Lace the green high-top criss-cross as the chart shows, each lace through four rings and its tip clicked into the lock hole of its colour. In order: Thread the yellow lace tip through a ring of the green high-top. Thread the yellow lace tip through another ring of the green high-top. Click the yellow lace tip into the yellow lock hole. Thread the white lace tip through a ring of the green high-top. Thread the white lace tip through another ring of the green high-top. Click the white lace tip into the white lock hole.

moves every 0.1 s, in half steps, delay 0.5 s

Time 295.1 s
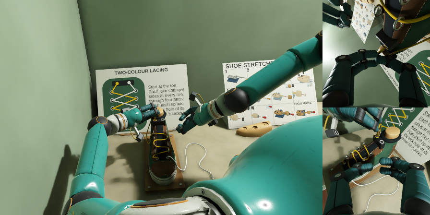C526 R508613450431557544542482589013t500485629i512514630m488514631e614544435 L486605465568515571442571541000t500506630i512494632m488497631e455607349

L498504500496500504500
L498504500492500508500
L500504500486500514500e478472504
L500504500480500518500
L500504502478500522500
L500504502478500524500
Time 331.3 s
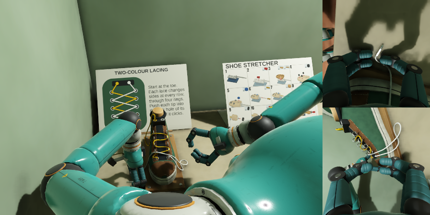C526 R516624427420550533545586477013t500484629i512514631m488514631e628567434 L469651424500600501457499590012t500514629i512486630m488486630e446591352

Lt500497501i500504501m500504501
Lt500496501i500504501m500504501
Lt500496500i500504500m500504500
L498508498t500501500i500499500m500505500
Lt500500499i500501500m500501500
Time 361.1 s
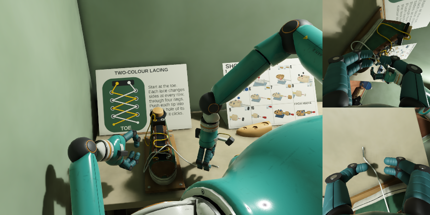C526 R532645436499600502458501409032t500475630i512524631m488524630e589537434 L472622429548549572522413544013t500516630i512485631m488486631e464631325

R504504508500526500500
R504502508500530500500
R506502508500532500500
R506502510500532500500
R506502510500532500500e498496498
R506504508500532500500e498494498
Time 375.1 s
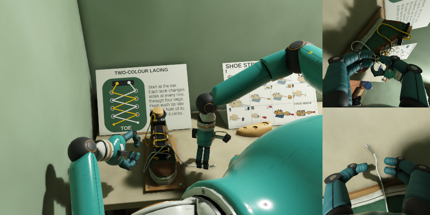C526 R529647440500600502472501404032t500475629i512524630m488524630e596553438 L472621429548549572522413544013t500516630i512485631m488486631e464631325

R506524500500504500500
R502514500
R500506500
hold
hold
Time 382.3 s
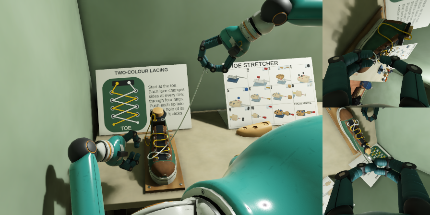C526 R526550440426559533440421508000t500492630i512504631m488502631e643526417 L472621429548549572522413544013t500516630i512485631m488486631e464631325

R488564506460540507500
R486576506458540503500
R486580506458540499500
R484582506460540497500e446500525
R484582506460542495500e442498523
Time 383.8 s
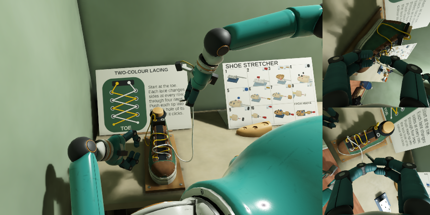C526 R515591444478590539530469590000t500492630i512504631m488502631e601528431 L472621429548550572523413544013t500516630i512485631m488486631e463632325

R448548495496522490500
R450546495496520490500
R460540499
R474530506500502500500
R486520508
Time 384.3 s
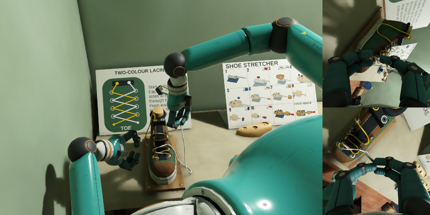C526 R505612444506596527557475578000t500492630i512504631m488502631e575538431 L472622429548550572522413544013t500516630i512485631m488486631e464631325

R494512506
R498506504
hold
hold
hold
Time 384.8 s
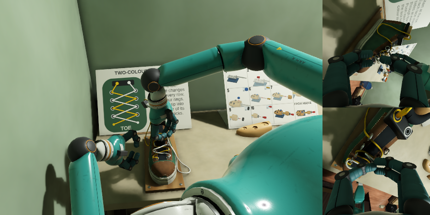C526 R496622444513596524563473573000t500492630i512504631m488502631e561547426 L472621429548550572523413544013t500516630i512485631m488486631e464631325

hold
R498502500504502502500 L500502506500502500500
R498504498508504506500 L500504516500504500500
R496506498510506510500 L502508528500506500500
R492506500512506512500 L501512536500508500500
R490506502508504508500 L501512542500510500500
R488504502 L501512544500512500500
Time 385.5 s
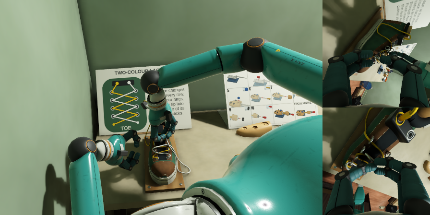C526 R495622445512596525563473572000t500492630i512504631m488502631e561547427 L472622430549550572523413544013t500516630i512485631m488486631e463631326

R488502502 L505510544502514500500
R486502500 L509506540502516500500
R486502498e486498492 L513500536500520500500
R488500498 L515498532498522500500
R490498500 L516494524500522500500
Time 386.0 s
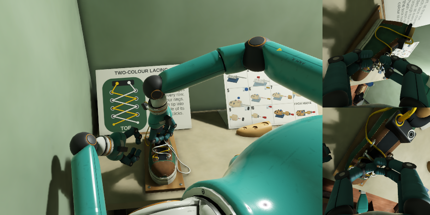C526 R493624445506595532568472568000t500492630i512504631m488502631e561547427 L473624440555549567526413542013t500516630i512485631m488486631e462625335

R494500500 L516492516500522502500
L514496510500516502500
L508498506500510500500
R500500500 L504498502
hold
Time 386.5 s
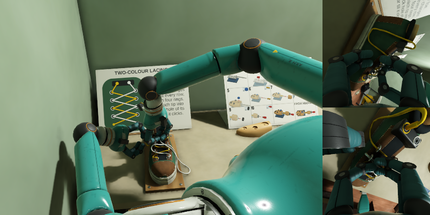C526 R489624445507595532568472568000t500492630i512504631m488502631e558547425 L477625449567549556534413536013t500516630i512485631m488486631e462615348

hold
hold
hold
L502502498500500504500
L504502496500498510500
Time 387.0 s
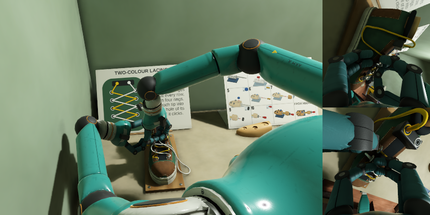C526 R489624445506595532568473568000t500492630i512504631m488502631e558548425 L479624450572549549537413532013t500516630i512485631m488486631e461610352

L506500494502498518500
L510500492502498520500
L514500494500498514500
L514500496
L512498498
L508498500
hold
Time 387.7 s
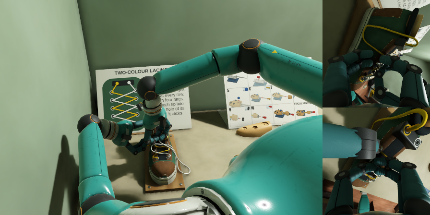C526 R489624445506595532568473568000t500492630i512504631m488502631e558547425 L480624450566556551545417532013t500516630i512485631m488486631e461612350

L502500500
hold
hold
hold
hold
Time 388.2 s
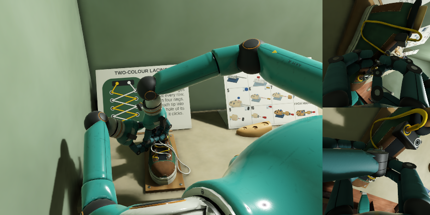C526 R489624445506595532568473568000t500492630i512504631m488502631e558547425 L483624449563558551548419533012t500515629i512485631m488486631e462613349

L502500502
Lt500501500
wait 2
L504500500t500496501i500505500m500505500
L508500500
L506500500500500500500t500496501i500505500m500505500
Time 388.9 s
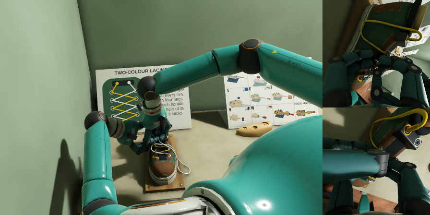C526 R489624445506595532568472568000t500492630i512504631m488502631e558547425 L483624449563558551548419533012t500515629i512485631m488486631e462613349

R500500500 L504504500t500497501i500505500m500505500
Lt500497501i500505500m500505500
Lt500497501i500505500m500505500
Lt500497500m500501500
L506504500t500500499i500501499m500502498
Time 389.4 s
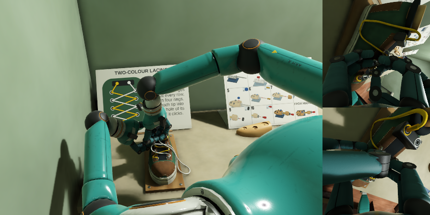C526 R489624445506595532568472568000t500492630i512504631m488502631e558547425 L483623449563558551548419533005t500512629i512489631m488489631e462613349

Lt500498497i500502498m500504497
Lt500496496i500503497m500506496
Lt500495497i500503498m500506497
Lm500506497
Lt500496499i500502499
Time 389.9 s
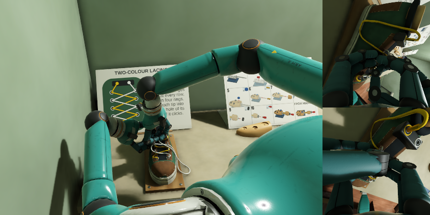C526 R489624445506595532568472568000t500492630i512504631m488502631e558548425 L483623449563558551548419533000t500508630i512495631m488492632e462613349

Lm500507497
Rm500499499 Li500502499
Rt500500499i500501499m500502499
R500500500t500496500i500507500m500508500 Li500503499
Rt500493500i500510500m500512500
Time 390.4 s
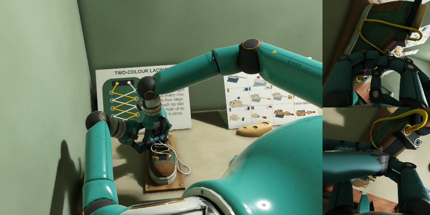C526 R489624445506595532568472568000t500492630i512504631m488502631e558547425 L484624449563558551548419533000t500507627i512497628m488493630e463614349

Rt500492501
Rt500495500i500506500
Rt500498500
hold
hold
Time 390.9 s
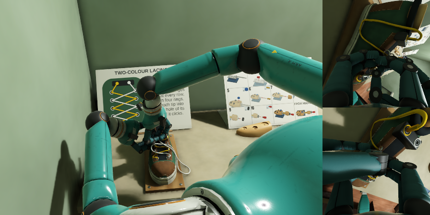C526 R489624445506595532568472568000t500490629i512507630m488506630e558547425 L484624449563558551548419533000t500506628i512498629m488493630e463614349

hold
L502498500
hold
R500498500
R502496498 L500500502
R504494498 L496502502
R508490496 L490502502
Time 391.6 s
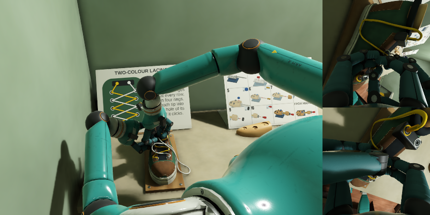C526 R489624445506595532568472568013t500484630i512514630m488514630e558547425 L484624449563558551548419533000t500507628i512498629m488493630e463614349

R512482492500496500500 L482502502t500498500i500501500
R522472488500488498500 L472504496496498504500t500500501i500499501m500504498
R532468489498478494500 L466508489492496508500
R536472497496464492500 L464510485484494516500
R534480503494452490500 L464510483476490522500t500498499
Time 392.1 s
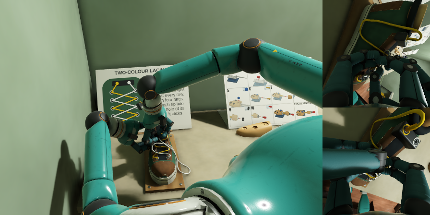C526 R490623445506595532568473568013t500484630i512514630m488514630e559546425 L483624449563558551548419533000t500507628i512498629m488494630e462613349

R532486507494448488500e542484513 L464510483474488526500
R530492507494448488500e538486511 L466512481472490526500
R526492506496448490500 L468510481472490526500
R524494506496448488500 L470514484474490526500
R522492506494448488500 L468516483474490526500
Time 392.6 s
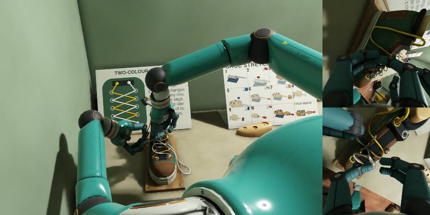C526 R497616443503595532550471582013t500484630i512514630m488514630e569540429 L475626447556568548553427542000t500508629i512497630m488494630e458610349

R520494504494448490500 L468520483474490526500
R518496502496448490500 L466526483474490526500
R516496500496448488500e520496502 L464534483474488526500
R516498498494448488500e516496502 L460542481474488526500i500501499m500503499
R516498498494448488500e518498504 L460546479474490524500
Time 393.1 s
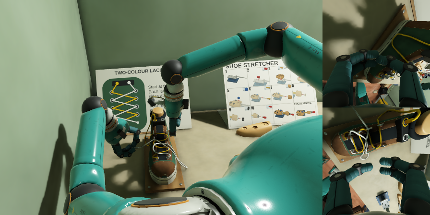C526 R504613444499596528500472596013t500484630i512514630m488514630e579538432 L465630442532589532562455564000t500508629i512497630m488494630e455602353

R516500500494448488500e516502504 L462548479480494518500
R514494500496448490500 L466542483488496512500
R514494498496448490500 L474536488
R516500496494448488500 L482534490
R514498498494450488500 L488520496
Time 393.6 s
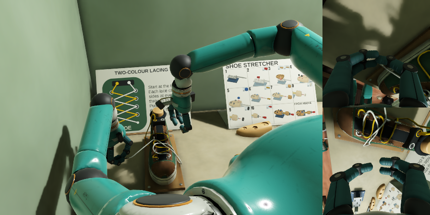C526 R509612444497598522451479585013t500484630i512514630m488514630e585538433 L454640436508599509562488578000t500508629i512497630m488495630e457597358

R514498500496454490500 L492512498
R510498500498464494500
R506498498498478496500
R504500498498490496500
hold
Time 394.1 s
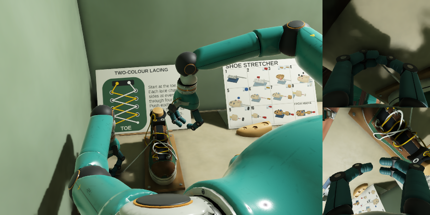C526 R513612444498599516415490551013t500484630i512514630m488514630e589539434 L447650432501600501560499580000t500508629i512497629m488495630e457597357

R500500500500500500500
hold
hold
Lt500499499m500501499
Lt500501500i500501500m500501500
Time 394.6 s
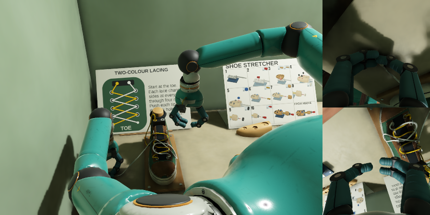C526 R516611444500599513405496530013t500484630i512514630m488514630e590540435 L446651432501600501560499580000t500507629i512497629m488495630e457598357

Lt500502500i500498500m500498500
Lt500503500i500497500m500497500
Lt500504500i500495500m500495500
Lt500508500i500490500m500491500
Lt500515501i500483501m500483501
Lt500514501i500484501
Lt500511502
